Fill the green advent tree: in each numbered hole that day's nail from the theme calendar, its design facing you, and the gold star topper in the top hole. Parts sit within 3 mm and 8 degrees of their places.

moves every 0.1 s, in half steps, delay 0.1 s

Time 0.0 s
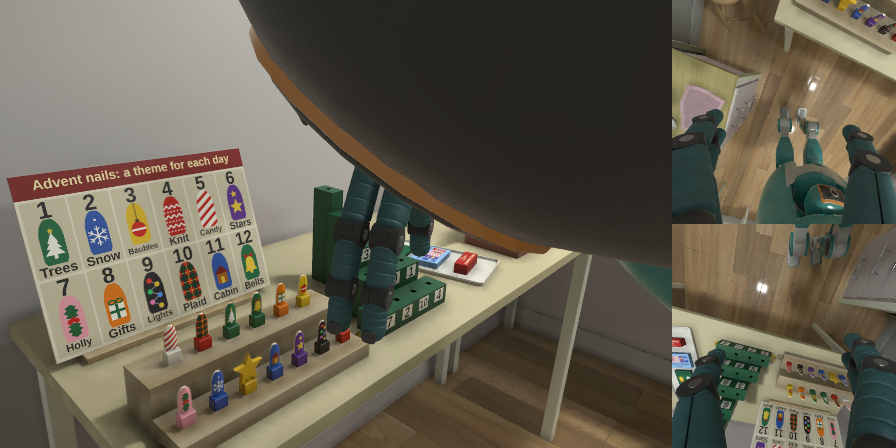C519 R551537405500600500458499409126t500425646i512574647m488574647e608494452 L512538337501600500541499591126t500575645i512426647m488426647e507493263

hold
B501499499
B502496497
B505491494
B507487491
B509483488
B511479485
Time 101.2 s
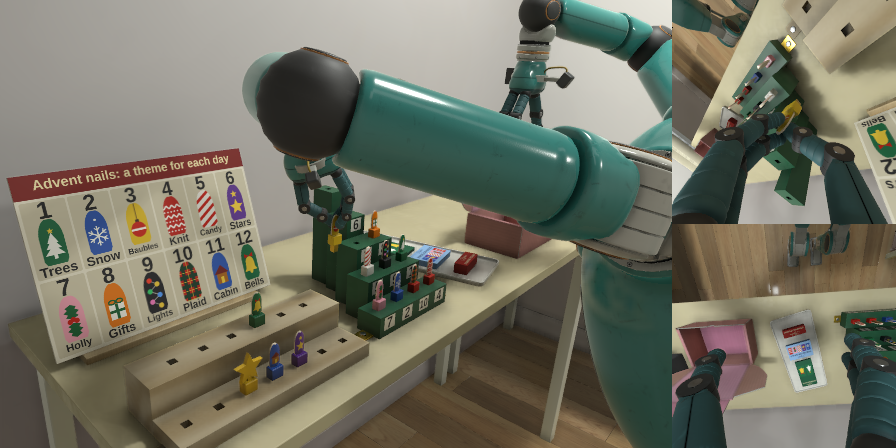C519 R592537504499600500429499429126t500425646i512574647m488574647e663494528 L503565456534590526406534505000t500506645i512493647m488496645e495511364

L546492579497502497500
L534508558499500496500
L518520532
L507516512
L503506503500500500500
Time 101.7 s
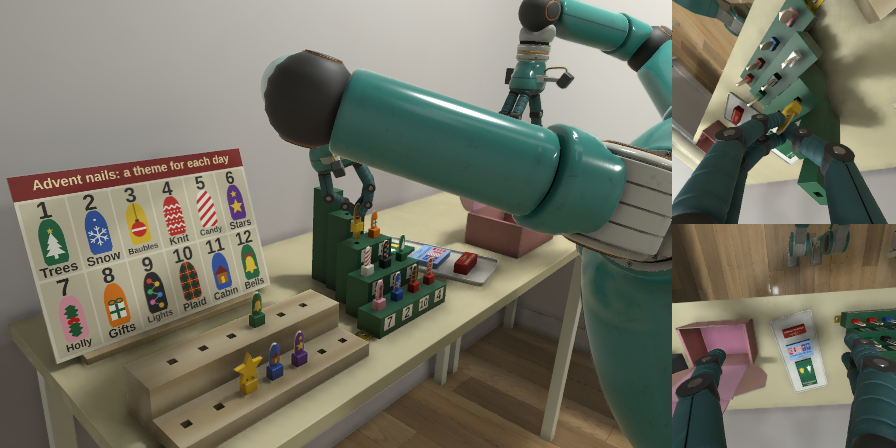C519 R592537504500600500429499429126t500425646i512574647m488574647e663494528 L512567471537590524407537505000t500506645i512493647m488496645e494512381

hold
hold
L497502499499498498500
L497506499499496498500
L498510501
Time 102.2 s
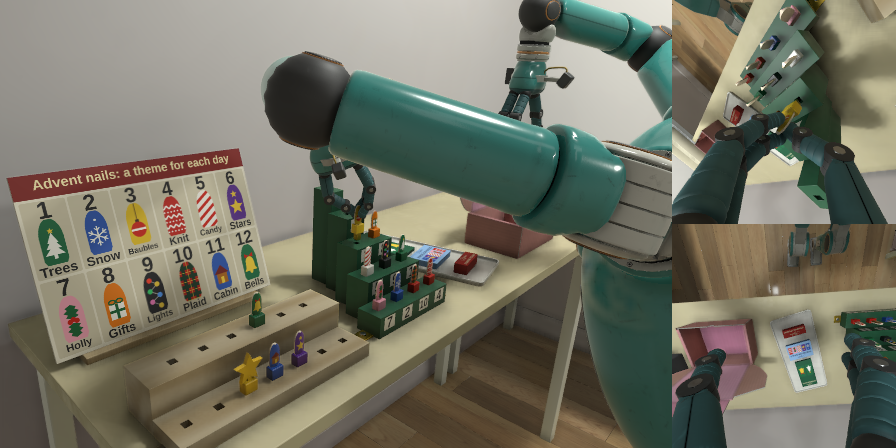C519 R593537504499600500429499429126t500425646i512574647m488574647e663494528 L512567471537590524407537504000t500506645i512493647m488496645e494512382

L500512500500498500500
L500514500
L500516500
L500516500
L500514500
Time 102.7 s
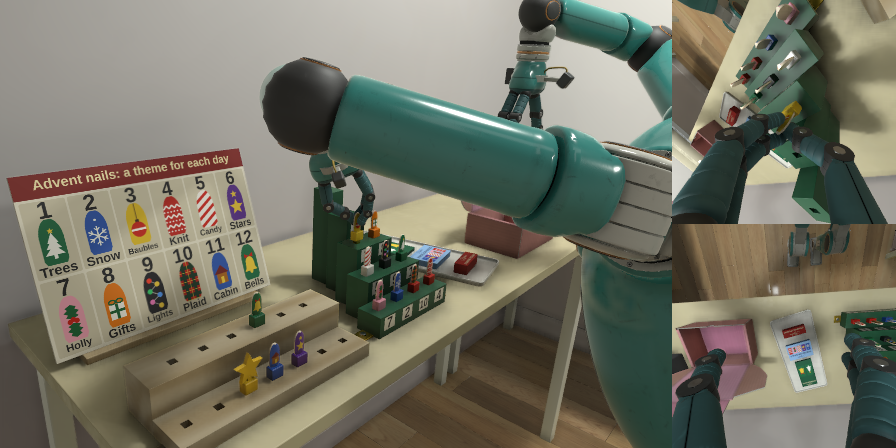C519 R592537504499600500429499429126t500425646i512574647m488574647e663494528 L512571471537590525407537503000t500506645i512493647m488496645e493514382

L500508500
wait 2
Lt500498499i500504499m500501500
L500500500t500501500i500501500m500501500
Lt500502500i500498500m500498500
Lt500503500i500497500m500497500
L500498500t500504500i500496500m500495500
L500496500t500509500i500492499m500491500
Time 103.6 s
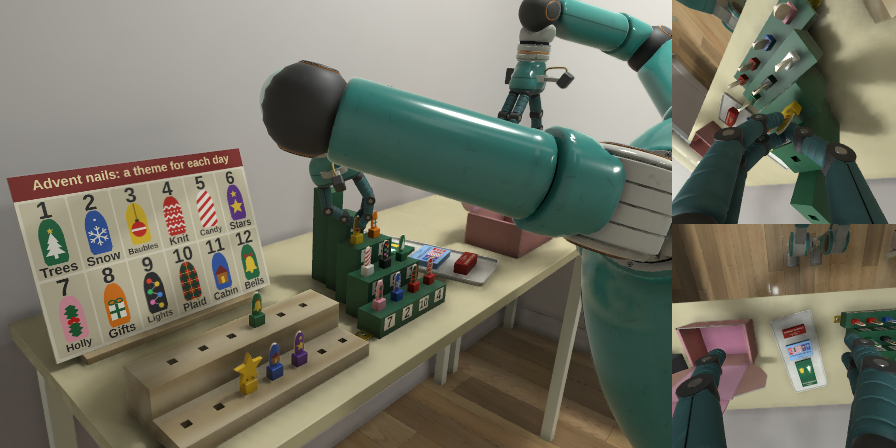C519 R593537504499600500429499429126t500425646i512574647m488574647e663494528 L512572471537590525407537503000t500508645i512491647m488495645e493514382

L500488500t500512500i500490499m500489501
L499480498t500509500m500490501
L497466492i500495500
L494458483e505476479
L486470454501500502500
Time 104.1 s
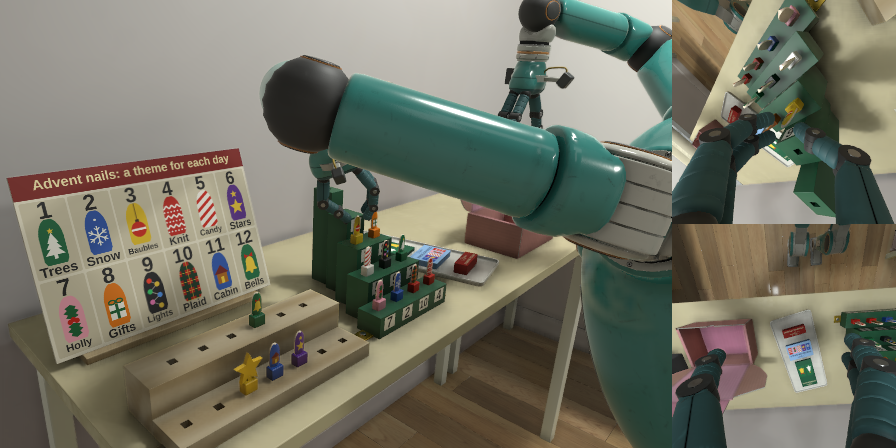C519 R592537504499600500429499429126t500425646i512574647m488574647e663494528 L512568470537590525407537503020t500520645i512481646m488483646e494513381

L475492426501500504500m500499500
L469512414503500503500
L467520410
L468526412501502502500
L471530413501502504500
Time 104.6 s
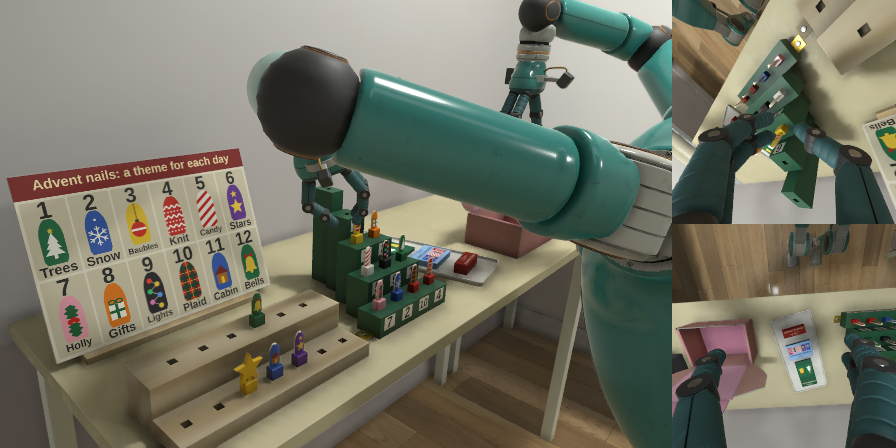C519 R592537504499600500429499429126t500425646i512574647m488574647e663494528 L504567449535590527406535504022t500520645i512481646m488481647e496512357

L471534413503500503500
L471536413503500503500
L469538415
L470540417501500504500
L471544419
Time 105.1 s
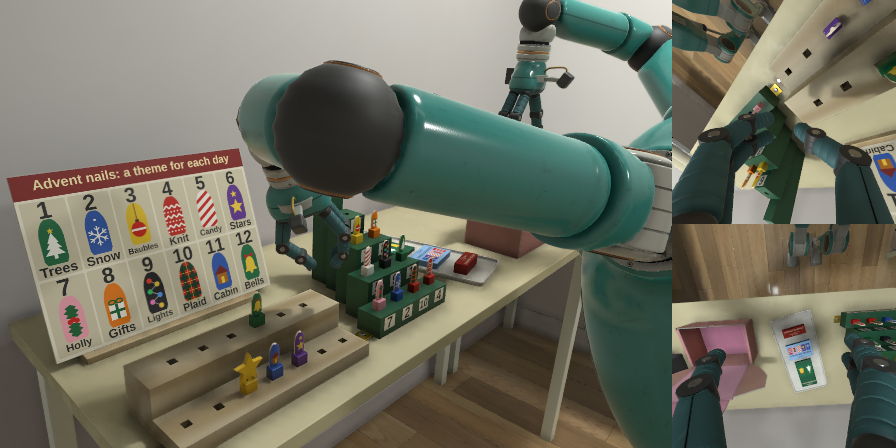C519 R592537504499600500429499429126t500425646i512574647m488574647e663494528 L497575427532590529405532505022t500520645i512481646m488481647e501513340

L474544422503502503500
L478542440
L486536461
L493522479
hold
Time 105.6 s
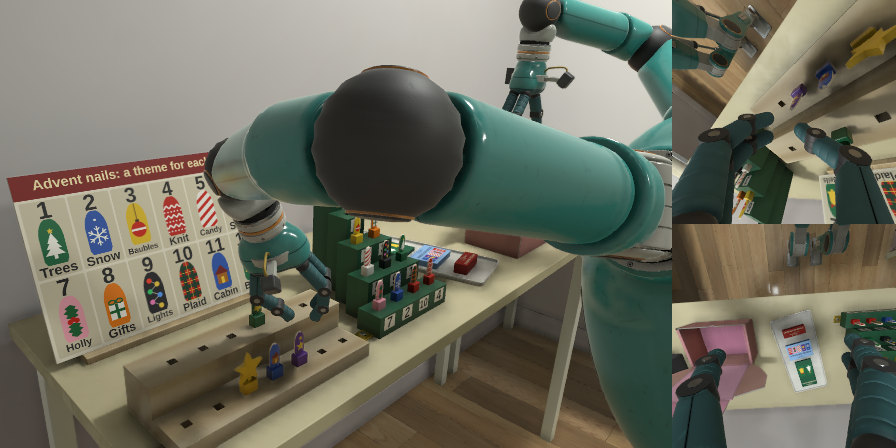C519 R593537504499600500429499429126t500425646i512574647m488574647e663494528 L490587409530590531405530506022t500520645i512481646m488481647e508514328

hold
hold
L501512502t500495500i500505500m500505500
L499524503
L498528501t500495500
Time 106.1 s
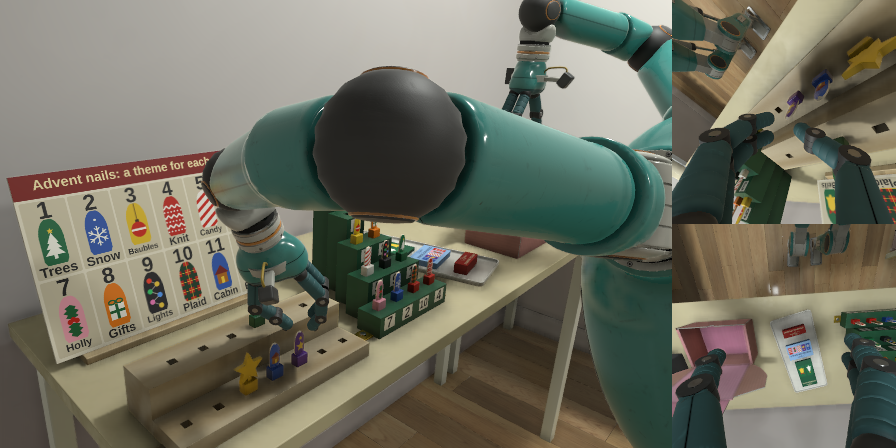C519 R593537504499600500429499429126t500425646i512574647m488574647e663494528 L490589409530590530405530506018t500518645i512483647m488483647e508514328

L500528500t500495500i500505500m500505500
L502522499t500495500i500505500m500505500
L500514500t500495500i500505500m500505500
Lt500495500i500505500m500505500
L500502500t500495500i500505500m500505500
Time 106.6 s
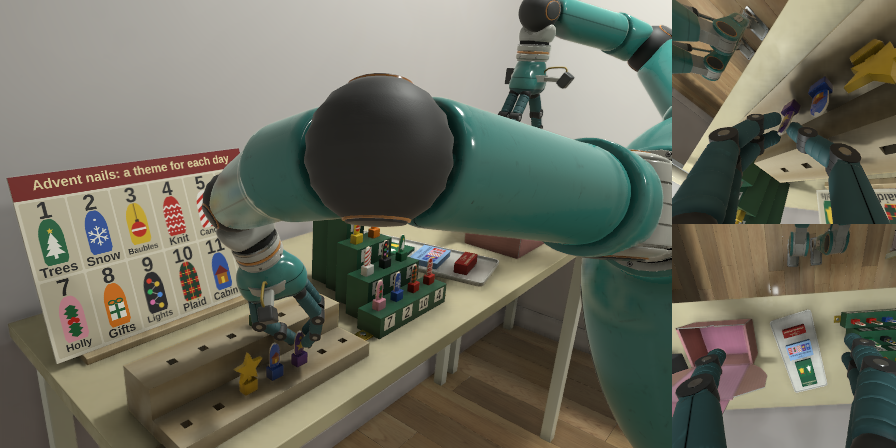C519 R592537504499600500429499429126t500425646i512574647m488574647e663494528 L490595409530590530405530506003t500510645i512490647m488490647e507515330

Lt500495500i500505500m500505500
Lt500499499i500501499m500501499
Lt500496498i500504498m500502498
Lm500502498
L500498500t500495498i500505498m500503499
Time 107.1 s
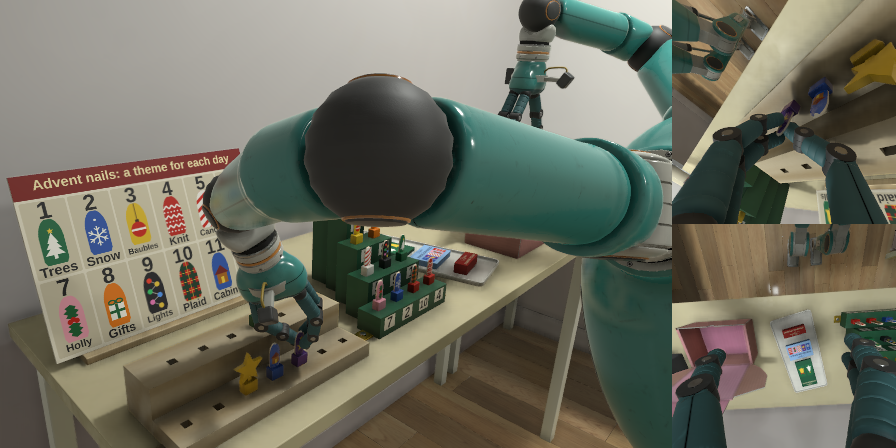C519 R592537504499600500429499429126t500425646i512574647m488574647e663494528 L490595409530590530405530506000t500507645i512492646m488494645e507515330

L500488500
L501474502
L502456506
L503442514
L508436540
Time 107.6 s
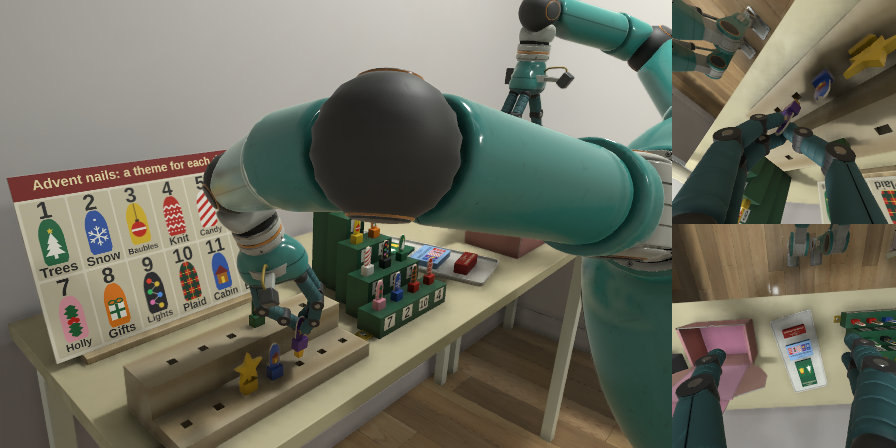C519 R592537504499600500429499429126t500425646i512574647m488574647e663494528 L490586410530590530405530506000t500506645i512492646m488496645e508514329

L515436565497500499500
L519444581497500497500e467496557
L519450589e465492568
L521454592499500498500
L522460590497500497500
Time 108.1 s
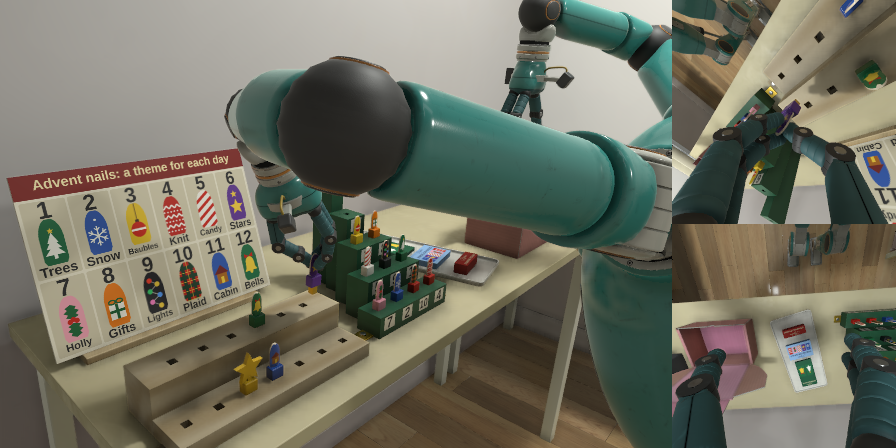C519 R592537504500600500429500429126t500425646i512574647m488574647e663493528 L495571432532590529405531506000t500506645i512492646m488496645e500512344

L523462592
L521462594499500498500
L521464594499502496500e485486595
L521466594
L522468596499500498500
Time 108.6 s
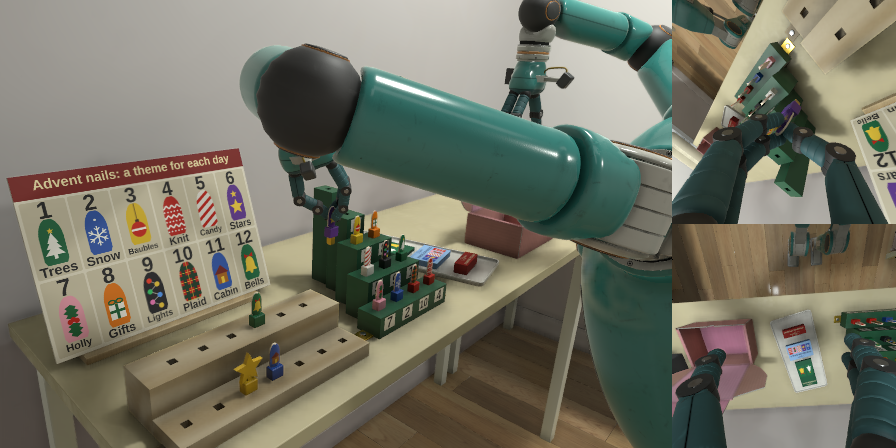C519 R592537504500600500429500429126t500425646i512574647m488574647e663494528 L501562455534590526406534506000t500506645i512492646m488496645e495511363

L524472596499500498500
L521478594497500499500
L520482591497500499500
L517496570499500498500
L511512541
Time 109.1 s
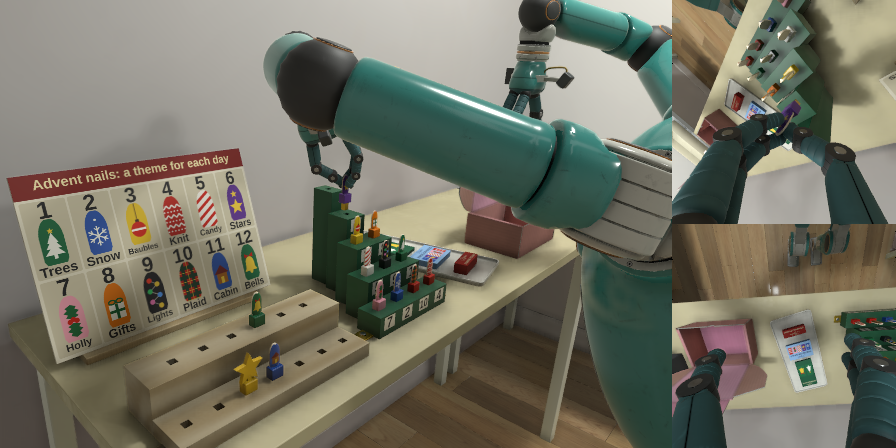C519 R592537505500600500429500429126t500425646i512574647m488574647e663494528 L507555481537590524407536505000t500506645i512492646m488496645e496509391

L504512518
L499504504
hold
hold
L499502498500502500500
L497506499500504500500
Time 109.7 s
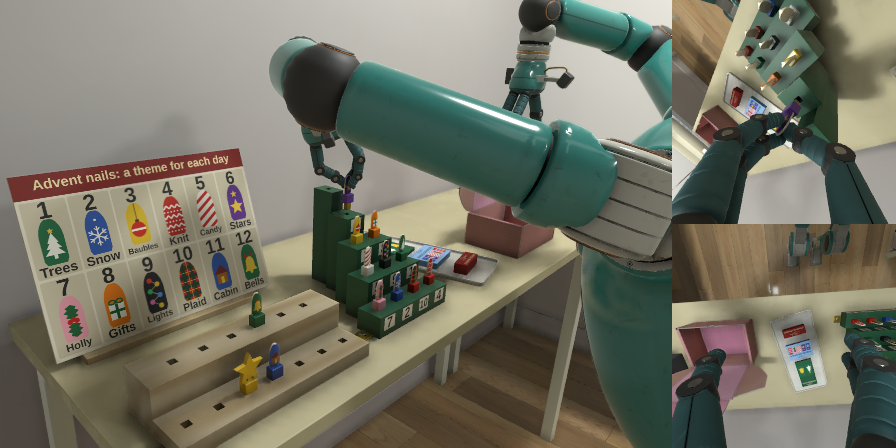C519 R593537504499600500429499429126t500425646i512574647m488574647e663494528 L508557484537590524407536505000t500506645i512492646m488496645e497510396

L498506501502504499500
L500506500
L500508500
L500510500
L500512500
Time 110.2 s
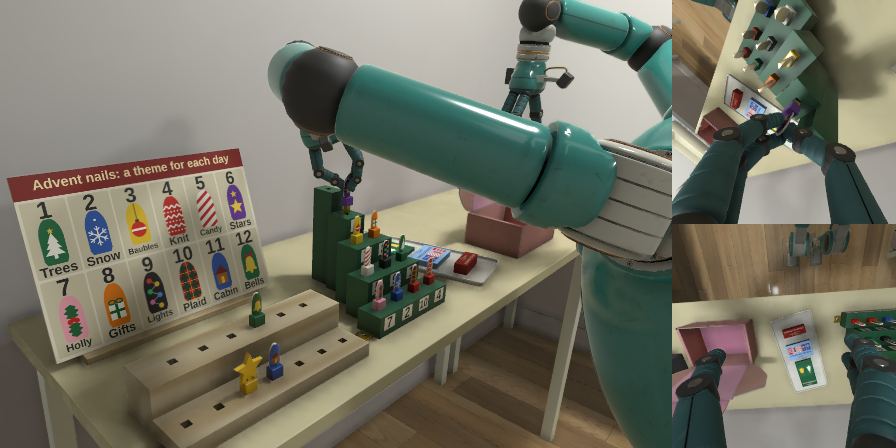C519 R592537504499600500429499429126t500425646i512574647m488574647e663494528 L507559484537590524407537508000t500506645i512492646m488496645e497511396

L500514500
L499516498
L500514500
L500508500
hold
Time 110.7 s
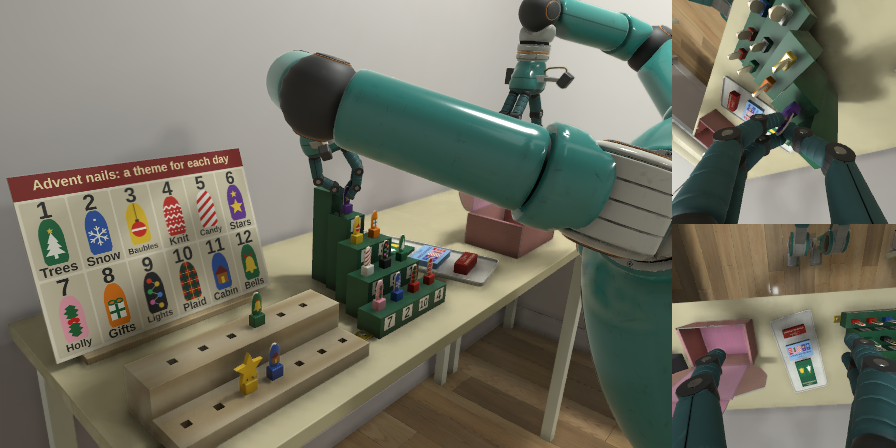C519 R592537504499600500429499429126t500425646i512574647m488574647e663494528 L507562484537590524407537508000t500506645i512492646m488496645e496513396

hold
L500498500t500498499m500501500
Lt500499500i500501500
Lt500501500i500499500m500499500
Lt500502500i500498500m500498500
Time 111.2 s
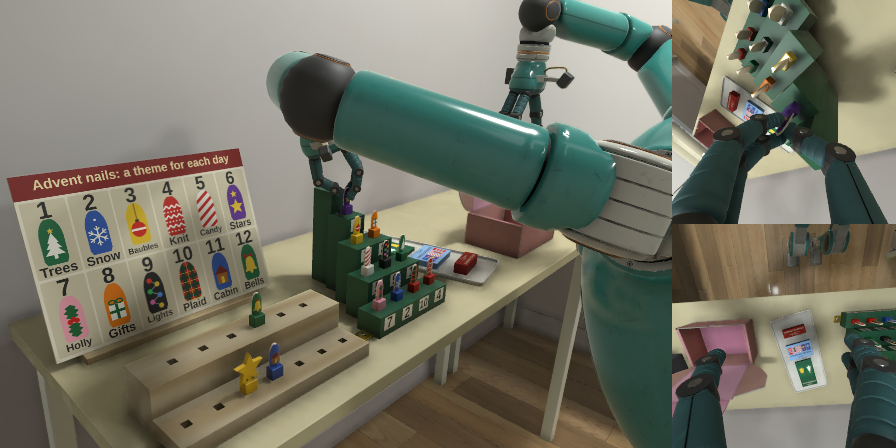C519 R592537504499600500429499429126t500425646i512574647m488574647e663494528 L507563484537590524407537508000t500507645i512492647m488496645e496513396

L500498500t500503500i500496500m500496500
L500494500t500505500i500495500m500495500
L500486500t500511500i500490500m500488501
L499474498499500503500t500510500i500492500m500489501
L496456489499502503500m500491501
